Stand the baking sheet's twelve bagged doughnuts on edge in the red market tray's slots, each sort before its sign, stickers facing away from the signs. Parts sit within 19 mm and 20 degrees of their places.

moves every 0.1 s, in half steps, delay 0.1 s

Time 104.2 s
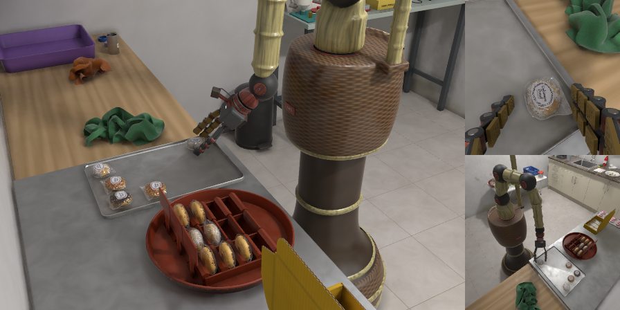C532 R476687567433573514505486599080e539534574

R501500504502500499496
R501498504502500499464
hold
hold
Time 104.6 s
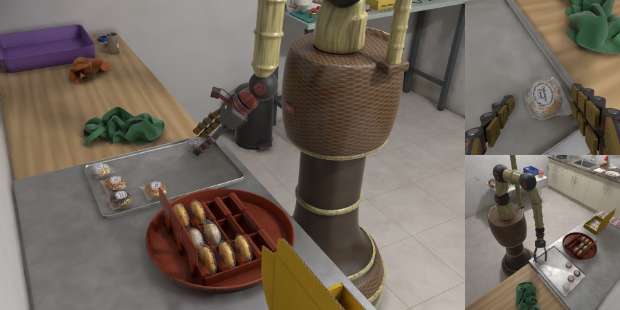C532 R476687567433573514505486599080e539534574

hold
R502498506
hold
hold
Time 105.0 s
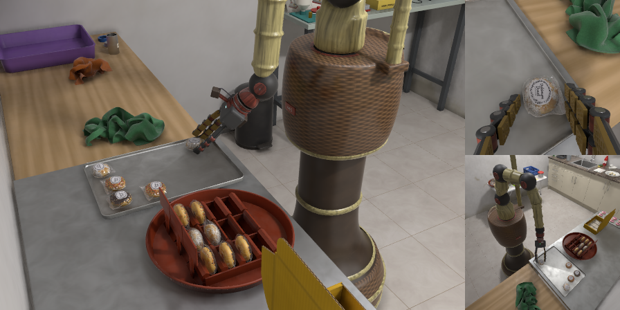C532 R476687567433573514505486599053e539534574

hold
hold
hold
R501496502
R501484502
